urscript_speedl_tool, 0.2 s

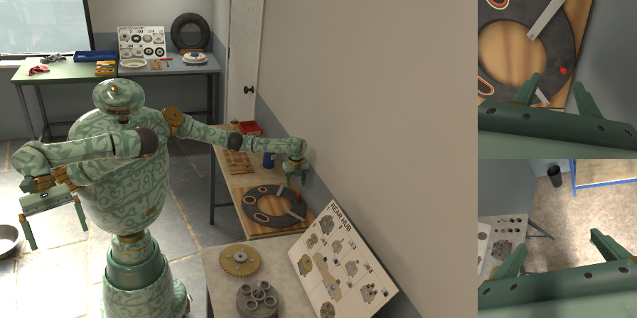R -415 687 666, 40 73 -56, -87 11 -48, 110. L 315 1004 1354, 13 99 3, 98 -13 17, 60. Base. Camera 1131, 3 54 84, 100 -5 0

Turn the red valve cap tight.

speedl(in_tool([0.000, 0.000, 0.000, 0.00, 0.00, 0.00]), a=5) # right
rq_move(0) # right
speedl(in_tool([-0.005, -0.088, -0.098, 0.00, 0.01, -0.62]), a=5) # left
rq_move(116) # left
set_base([0.000, 0.000, 0.00])
